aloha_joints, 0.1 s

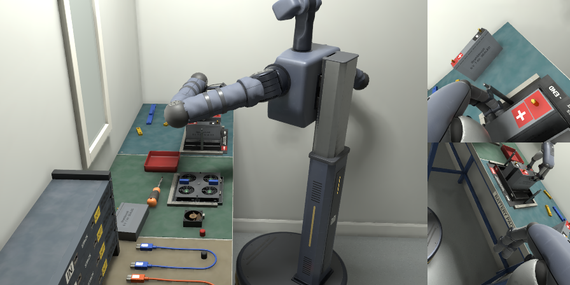R joints -32 57 50 135 107 -94 -46, 273 -329 151, 0 0 -100, 27 96 0, 60, tips 15 10 124, 24 84 125, 6 85 125, -10 40 66, -21 39 60. L joints 67 59 -74 128 69 -59 15, 433 132 106, -1 2 -100, -59 81 2, 28, tips 15 -25 124, 23 -68 125, 7 -68 126, -10 -43 55, -22 -42 51. Torso joints 713. Base. Camera -726 1514 874, 56 -70 -45, -78 -63 0
[1.172, 1.031, -1.293, 2.231, 1.213, -1.030, 0.256, 0.29, 0.015, -0.025, 0.124, 0.023, -0.068, 0.125, 0.007, -0.068, 0.126, -0.010, -0.043, 0.055, -0.022, -0.042, 0.051, -0.551, 0.987, 0.865, 2.360, 1.872, -1.643, -0.807, 0.62, 0.015, 0.010, 0.124, 0.024, 0.084, 0.125, 0.006, 0.085, 0.125, -0.010, 0.040, 0.066, -0.021, 0.039, 0.060, 0.713, 0.000, 0.000, 0.000]

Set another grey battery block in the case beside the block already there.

[1.146, 1.035, -1.303, 2.237, 1.170, -1.008, 0.262, 0.13, 0.019, -0.061, 0.109, 0.021, -0.048, 0.118, 0.006, -0.048, 0.117, -0.010, -0.044, 0.055, -0.021, -0.041, 0.051, -0.553, 0.982, 0.868, 2.362, 1.872, -1.646, -0.809, 0.63, 0.015, 0.009, 0.124, 0.023, 0.085, 0.125, 0.006, 0.084, 0.125, -0.010, 0.041, 0.066, -0.021, 0.039, 0.059, 0.713, 0.000, 0.000, 0.000]
